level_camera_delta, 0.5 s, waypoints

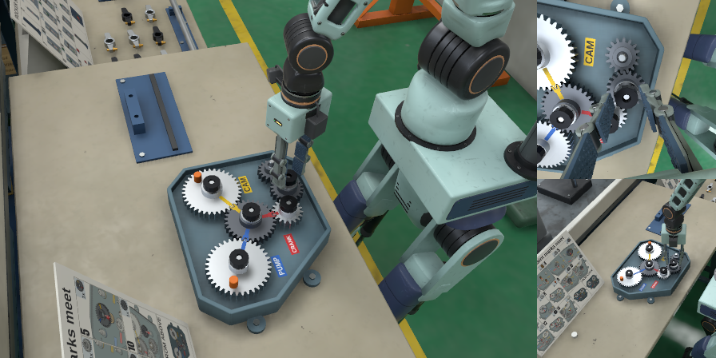R 90 727 653, 0 100 0, 71 -1 70, 40. Base. Camera 828, 5 75 65, 100 -7 0

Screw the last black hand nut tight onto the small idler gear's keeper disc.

R500500499499500501478 B500500500
